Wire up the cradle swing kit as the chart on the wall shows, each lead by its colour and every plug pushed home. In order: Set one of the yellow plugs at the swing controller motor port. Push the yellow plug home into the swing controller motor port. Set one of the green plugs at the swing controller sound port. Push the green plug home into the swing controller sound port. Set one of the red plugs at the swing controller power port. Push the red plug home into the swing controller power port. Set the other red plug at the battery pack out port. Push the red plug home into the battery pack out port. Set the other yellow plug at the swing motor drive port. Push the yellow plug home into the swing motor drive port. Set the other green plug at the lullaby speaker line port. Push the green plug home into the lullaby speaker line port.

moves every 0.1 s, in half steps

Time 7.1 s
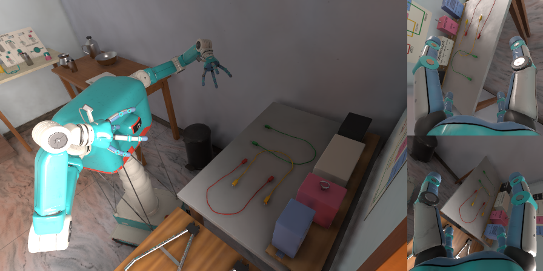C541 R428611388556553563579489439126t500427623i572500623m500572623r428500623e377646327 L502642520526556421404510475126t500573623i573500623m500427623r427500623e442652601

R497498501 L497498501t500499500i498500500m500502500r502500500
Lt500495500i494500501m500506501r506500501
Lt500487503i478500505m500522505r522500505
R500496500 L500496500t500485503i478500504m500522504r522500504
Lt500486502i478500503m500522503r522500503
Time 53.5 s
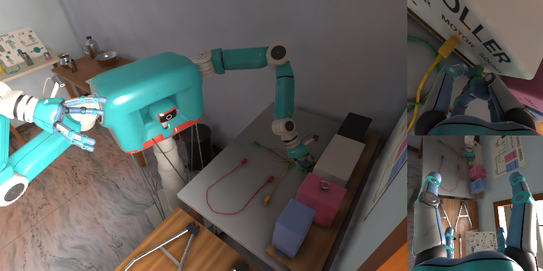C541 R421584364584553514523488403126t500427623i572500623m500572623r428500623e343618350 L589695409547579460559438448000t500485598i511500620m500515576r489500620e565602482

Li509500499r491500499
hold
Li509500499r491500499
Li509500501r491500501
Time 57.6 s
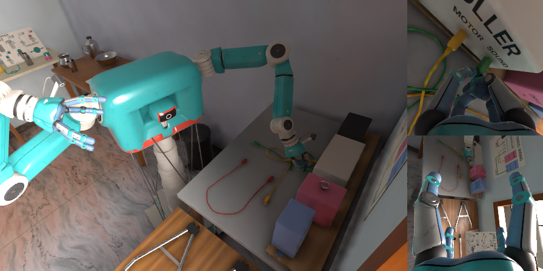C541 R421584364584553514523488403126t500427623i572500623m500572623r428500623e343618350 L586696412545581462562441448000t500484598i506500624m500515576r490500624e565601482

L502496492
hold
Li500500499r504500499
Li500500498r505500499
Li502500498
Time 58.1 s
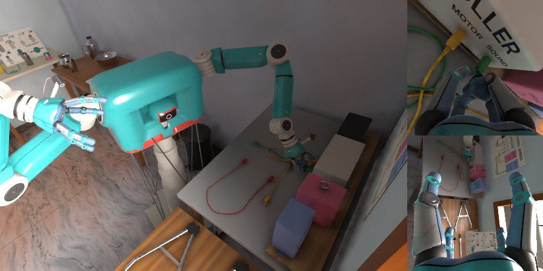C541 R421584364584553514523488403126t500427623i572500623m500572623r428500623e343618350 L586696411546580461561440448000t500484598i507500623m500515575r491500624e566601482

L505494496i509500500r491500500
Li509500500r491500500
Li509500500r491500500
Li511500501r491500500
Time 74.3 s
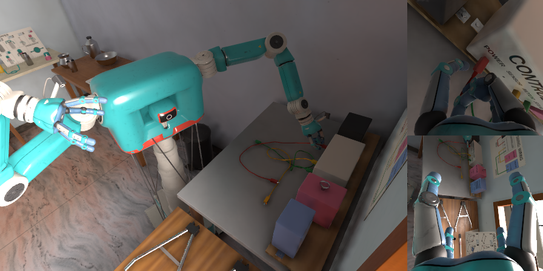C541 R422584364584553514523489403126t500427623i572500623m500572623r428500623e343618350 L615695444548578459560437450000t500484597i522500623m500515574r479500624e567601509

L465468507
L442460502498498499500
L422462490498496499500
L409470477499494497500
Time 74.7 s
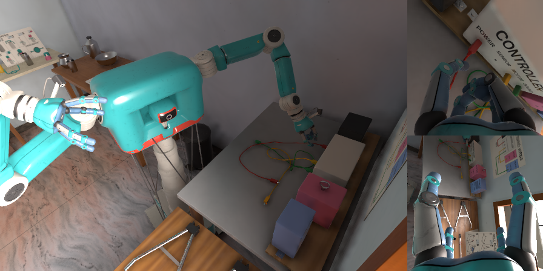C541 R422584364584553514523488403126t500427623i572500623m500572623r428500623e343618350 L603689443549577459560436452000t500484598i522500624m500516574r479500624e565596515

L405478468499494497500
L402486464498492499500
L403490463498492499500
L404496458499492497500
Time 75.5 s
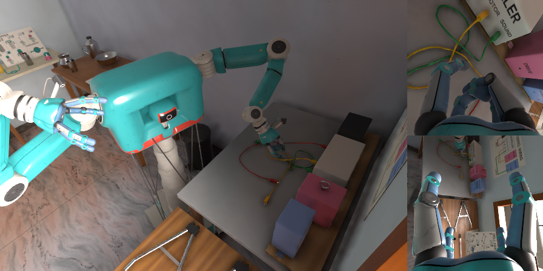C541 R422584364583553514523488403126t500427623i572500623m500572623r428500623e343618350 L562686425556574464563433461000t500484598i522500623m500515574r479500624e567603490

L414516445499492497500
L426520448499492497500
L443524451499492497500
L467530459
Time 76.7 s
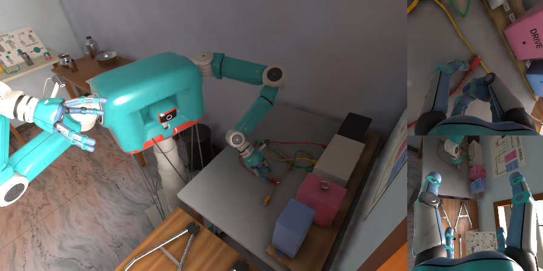C541 R422584364584553514523489403126t500427623i572500623m500572623r428500623e343618350 L548699408561572468564431467000t500484598i522500623m500516574r479500624e559617464

L522532487500498500500
L520526491
L516518493
hold
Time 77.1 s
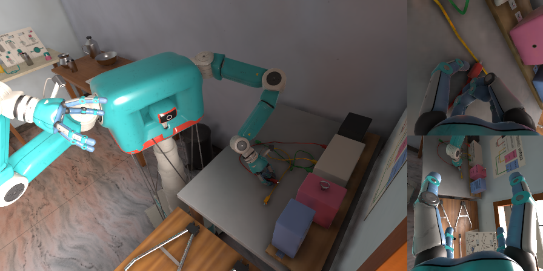C541 R422584364583553514523489403126t500427623i572500623m500572623r428500623e343618350 L552705406561573468565431467000t500484597i522500623m500515574r479500624e559621464

hold
hold
L500500500
L500502500501498498500
hold
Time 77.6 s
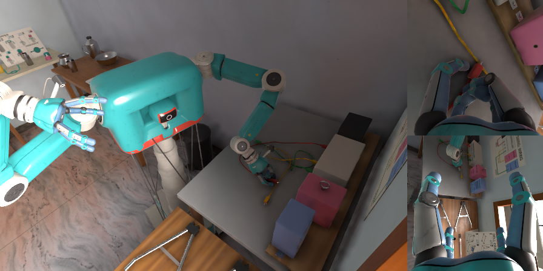C541 R422584364583553514523489403126t500427623i572500623m500572623r428500623e343618350 L552705406562572469564431467000t500484598i522500623m500516574r479500624e558622464

L499498502500500500500
hold
hold
Li491500500r510500500
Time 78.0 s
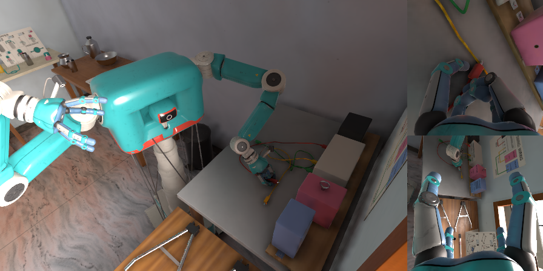C541 R422584364583553514523489403126t500427623i572500623m500572623r428500623e343618350 L552705406562572469565431467000t500484598i522500623m500516574r479500624e558622464

Li483500493r517500493
Li482500492r518500491
Li483500491r518500490
Li483500489r517500489
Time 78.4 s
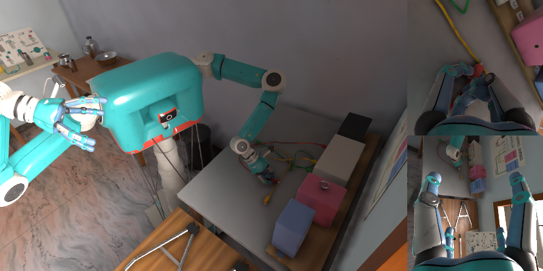C541 R422584364583553514523489403126t500427623i572500623m500572623r428500623e343618350 L552705406562572469565431467000t500484598i512500621m500515574r489500621e558622464

Lr517500489
hold
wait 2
Li509500499r491500499
hold
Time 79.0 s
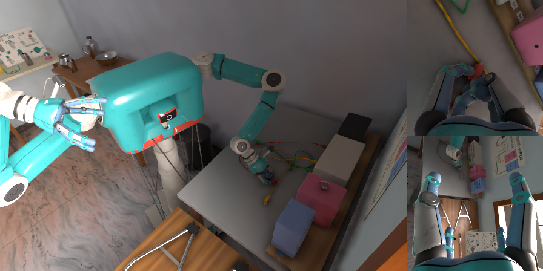C541 R422584364584553514523489403126t500427623i572500623m500572623r428500623e343618350 L552705406562572469565431467000t500484598i512500620m500516574r489500620e558622464

Li509500499r491500499
Li510500501r489500500
Li505500503r494500503
Li501500503r498500503
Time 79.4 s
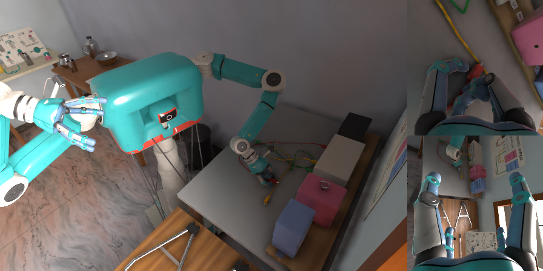C541 R422584364584553514523489403126t500427623i572500623m500572623r428500623e343618350 L552705406562572469565431467000t500484598i523500620m500515574r477500620e558622464

Lr501500503
hold
Li499500501
Li499500501
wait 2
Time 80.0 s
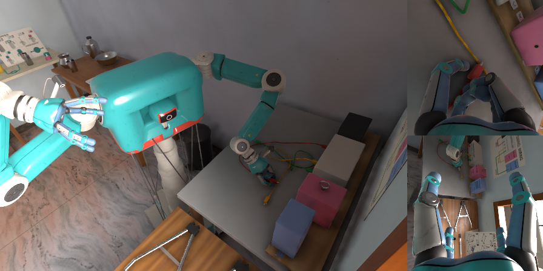C541 R422584364584553514523489403126t500427623i572500623m500572623r428500623e343618350 L552705406562572469565431467000t500484598i522500623m500516574r478500623e558622464

Li491500501r509500501
Li484500494r516500495
Li482500492r517500493
Li482500490r517500491
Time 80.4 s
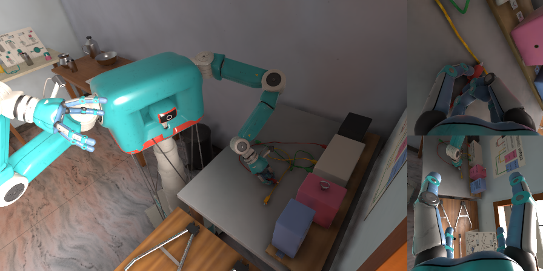C541 R422584364584553514523489403126t500427623i572500623m500572623r428500623e343618350 L552705406562572469565431467000t500484598i511500621m500515574r488500621e558622464

Li483500489r517500489
Li483500489
Lr517500489
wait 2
L500478500
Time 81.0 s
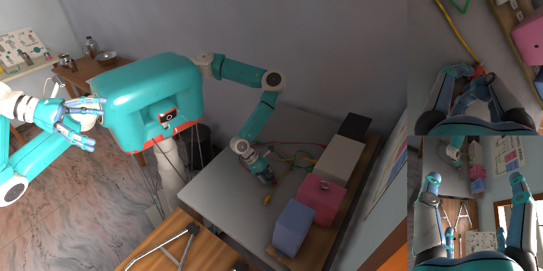C541 R422584364583553514523489403126t500427623i572500623m500572623r428500623e343618350 L552705406562572469565431467000t500484598i510500620m500516574r489500621e558622464

L501458503
L505434508
L510420518
L527418537500502500500e524432552
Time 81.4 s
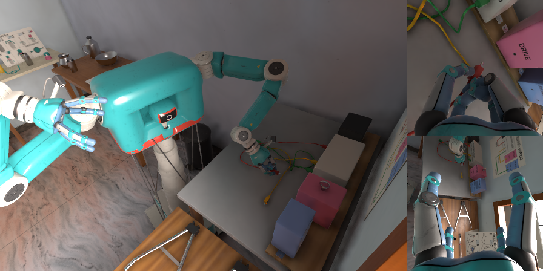C541 R422584364583553514523489403126t500427623i572500623m500572623r428500623e343618350 L554691408562572469564431467000t500484598i510500620m500515574r489500621e561613468

L543424556500504500500
L554442573500506500500
L561460581500508500500
L566474584500508500500
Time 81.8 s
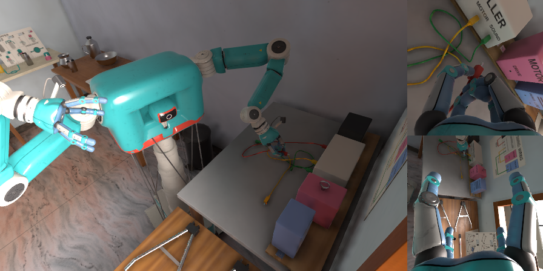C541 R422584364584553514523489403126t500427623i572500623m500572623r428500623e343618350 L566680424560572466563431464000t500484598i510500620m500516574r489500621e567601488

L569484584500508500500
L570492585502508501500
L570498585500508500500
L570504585500508500500
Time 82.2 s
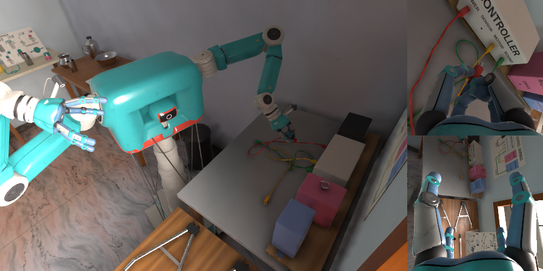C541 R422584364584553514523489403126t500427623i572500623m500572623r428500623e343618350 L581679442558572462560431460000t500484597i510500620m500515574r489500621e565596514

L571506583500508500500
L575510581499508502500
L576512579499508502500
L577516577500508500500
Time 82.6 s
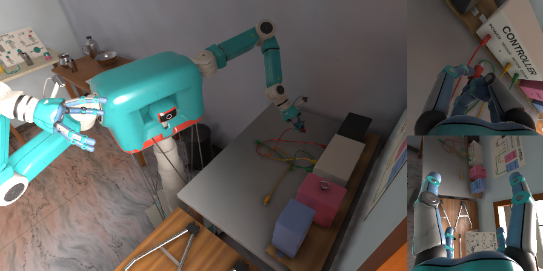C541 R422584364584553514523489403126t500427623i572500623m500572623r428500623e343618350 L597682459555573459558432456000t500484598i510500620m500516574r489500621e559594532

L577520574500506500500
L579526571500506500500
L581528563498506499500
L578532549
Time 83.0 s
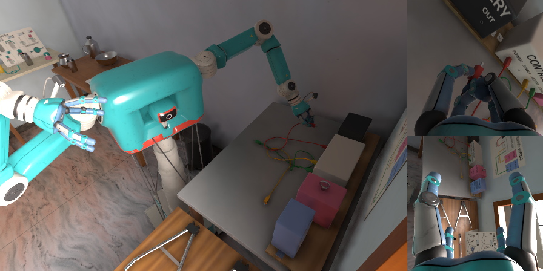C541 R422584364584553514523488403126t500427623i572500623m500572623r428500623e343618350 L614688474553573456556431454000t500484597i510500620m500516574r489500621e557595537

L570534535500502500500
L556530515500502500500
L539526501
L521514496
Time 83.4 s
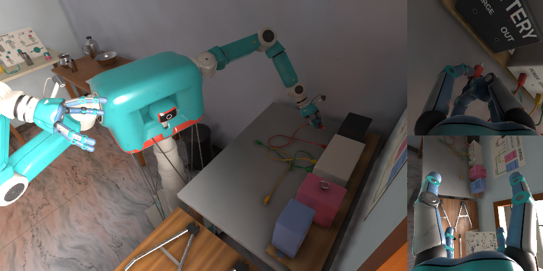C541 R422584364583553514523489403126t500427623i572500623m500572623r428500623e343618350 L625695477552573456556432453000t500484598i510500620m500515574r489500621e561601533

hold
hold
hold
L512498488
L524498475
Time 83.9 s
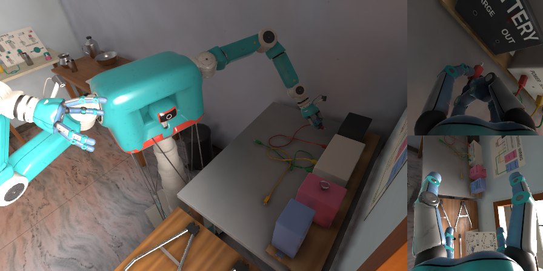C541 R422584364584553514523488403126t500427623i572500623m500572623r428500623e343618350 L626695476552573456556431453000t500484598i510500620m500516574r489500621e562602531

L531496468
L533494469
L527494474
L519496484
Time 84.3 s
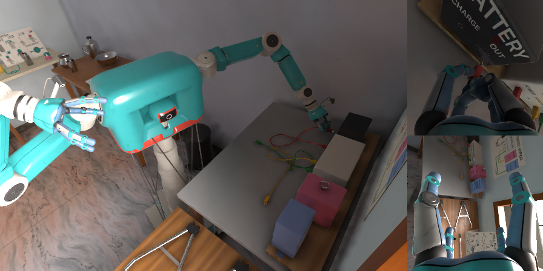C541 R422584364584553514523489403126t500427623i572500623m500572623r428500623e343618350 L633695469552573456556431453000t500484597i510500620m500515574r489500621e565604523

L510498492502500501500
hold
hold
L499496502
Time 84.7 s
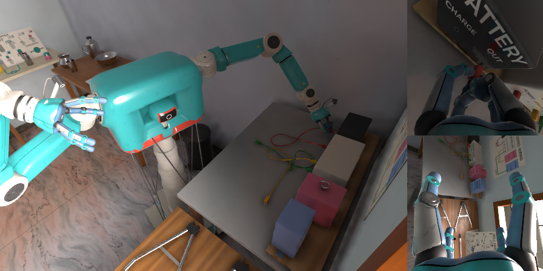C541 R422584364584553514523489403126t500427623i572500623m500572623r428500623e343618350 L634695468552573456556432453000t500484598i510500620m500516574r488500621e565604521

L500496500
L504498498
L509498494501502498500
L510498492
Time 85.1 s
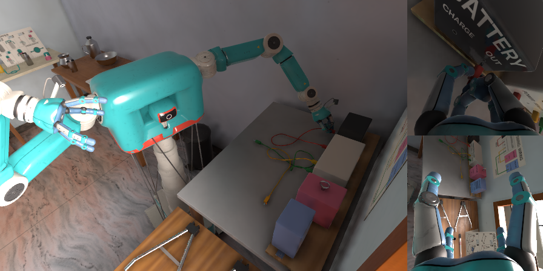C541 R422584364584553514523489403126t500427623i572500623m500572623r428500623e343618350 L636695467552573456555432452000t500484597i510500620m500515574r489500621e566604520

L511498490
L512498488
L513496487
hold
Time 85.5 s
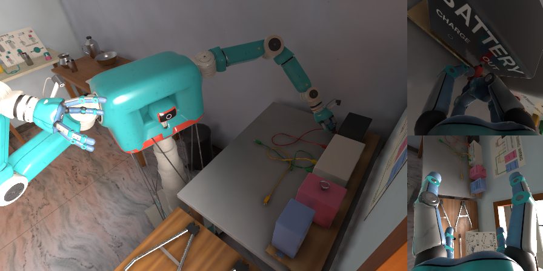C541 R421584364584553514523488403126t500427623i572500623m500572623r428500623e343618350 L638695466552573456555432452000t500484598i510500620m500515574r488500620e566605517

L504496493
hold
hold
hold
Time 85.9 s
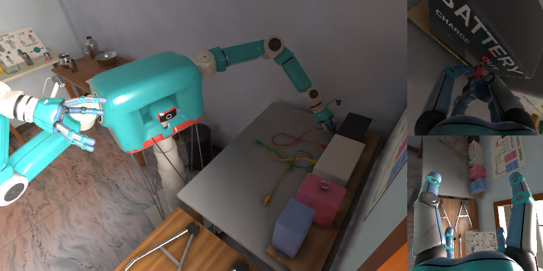C541 R421584364584553514523488403126t500427623i572500623m500572623r428500623e343618350 L638695466552573456555432452000t500484598i510500619m500516574r488500620e566605517

Li509500499r491500499
hold
Li509500499r491500499
Li510500501r492500501
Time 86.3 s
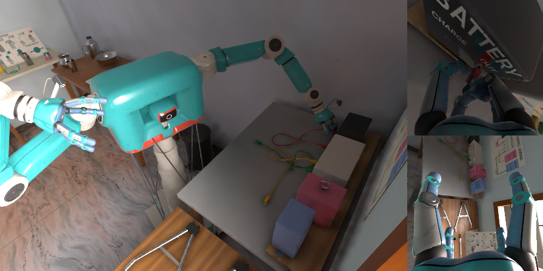C541 R422584364583553514523489403126t500427623i572500623m500572623r428500623e343618350 L638695465552573456555432452000t500484597i518500618m500515574r480500619e566606517

Li504500503r499500503
Li499500503r503500503
Li496500502
Li497500502r503500501
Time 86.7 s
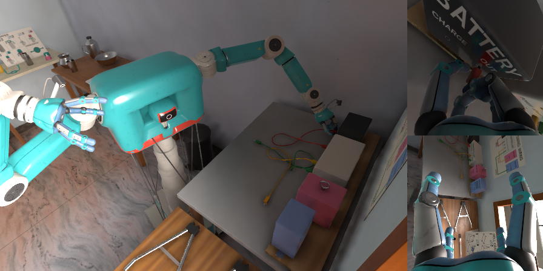C541 R422584364583553514523489403126t500427623i572500623m500572623r428500623e343618350 L638695465552573456555432452000t500484598i519500621m500516574r481500622e566606517

Lr501500501
hold
hold
L479502515497500501500
L462506528
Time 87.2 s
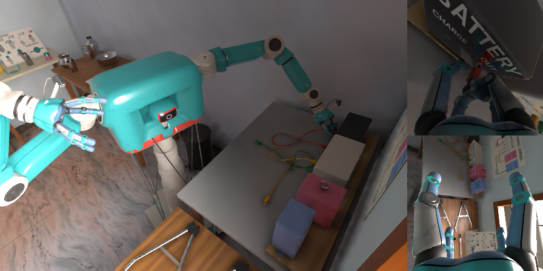C541 R422584363583553514523489403126t500427623i572500623m500572623r428500623e343618350 L637695466552573456556432453000t500484597i519500623m500516574r481500623e566606519

L468502525498498499500
hold
hold
hold
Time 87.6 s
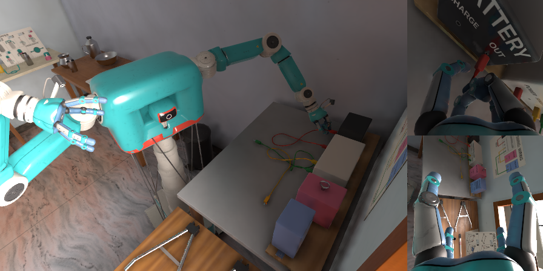C541 R422584364584553514523489403126t500427623i572500623m500572623r428500623e343618350 L633696469553572455556431453000t500484598i519500623m500516574r481500623e565605523

Li491500500r509500500
hold
Li491500500r509500500
Li493500500r507500500
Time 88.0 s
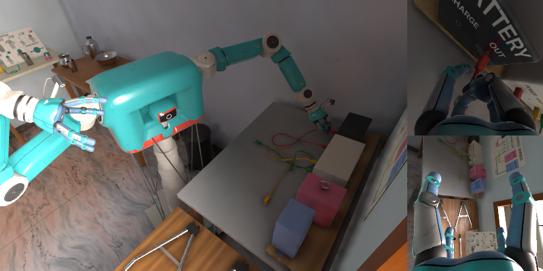C541 R422584364584553514523489403126t500427623i572500623m500572623r428500623e343618350 L633696469553572455556431454000t500484598i511500623m500516573r489500623e565605523

hold
hold
Li497500499r503500499
Li495500498r505500497
Li494500497r506500496
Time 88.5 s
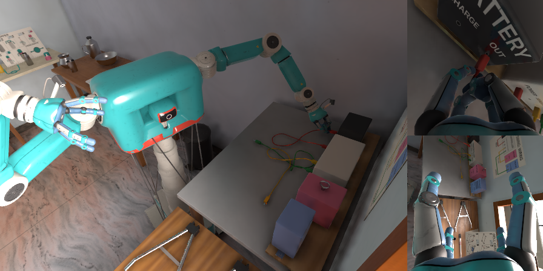C541 R422584364584553514523489403126t500427623i572500623m500572623r428500623e343618350 L633696469553573455556431453000t500484598i508500624m500515574r492500624e565605523

Li493500496r507500495
Li491500495r508500494
Li491500495r509500495
hold
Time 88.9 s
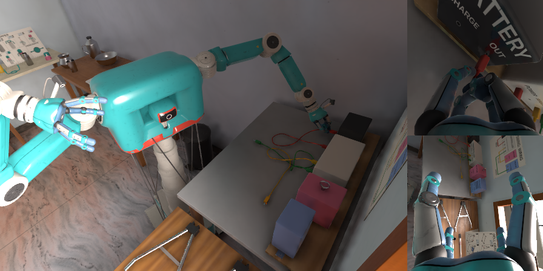C541 R422584364583553514523489403126t500427623i572500623m500572623r428500623e343618350 L633696469553572455556431454000t500484598i507500623m500516574r492500623e565605523

L503496499
L508494495
L512492491i499500500r501500500
L514490485i500500501r502500501
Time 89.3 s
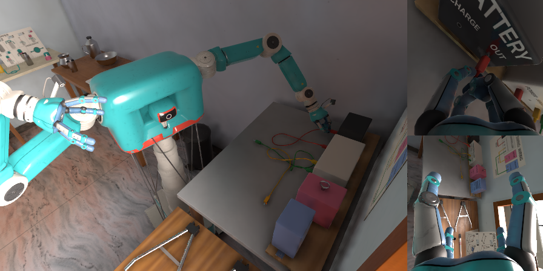C541 R421584364584553514523488403126t500427623i572500623m500572623r428500623e343618350 L633696469552573456556432453000t500484597i507500623m500515574r492500623e565605522

L517488480r503500501
L522488476r505500500
L519492476i501500502r507500498
L515488476r508500495
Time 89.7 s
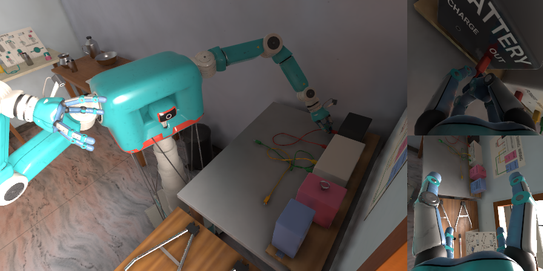C541 R421583364584553513523488403126t500427623i572500623m500572623r428500623e343618350 L635696468552574457557432453000t500484598i506500623m500515574r492500625e566605520

L510490480
L503496490
L501496494
hold
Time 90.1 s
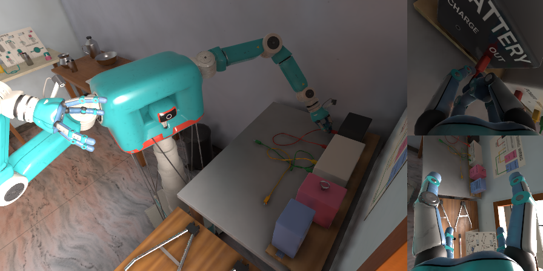C541 R421584364584553514523488403126t500427623i572500623m500572623r428500623e343618350 L634696468552573456556432453000t500484598i508500624m500516574r493500624e565605522

Li499500498r502500498
Li498500497r502500497
Li500500498r500500498
Li509500500r491500500
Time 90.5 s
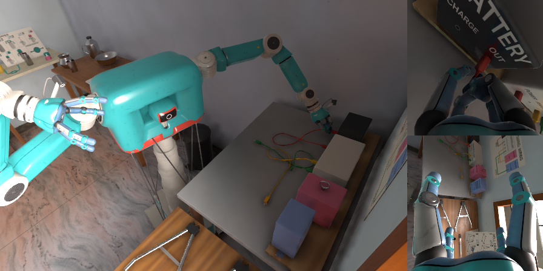C541 R422584364583553514523489403126t500427623i572500623m500572623r428500623e343618350 L634696468552573456556432453000t500484597i508500622m500515574r492500623e565605522

L501494494i509500500r491500500
Li509500500r489500501
Li512500501r492500501
Li507500501
